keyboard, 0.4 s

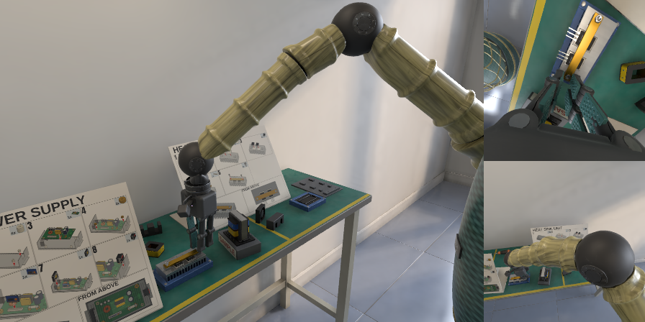R -119 494 763, 0 100 0, -77 -1 64, 15. Base. Camera 566, -1 33 94, 100 2 0

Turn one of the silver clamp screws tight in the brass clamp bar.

> a12 w3 q46
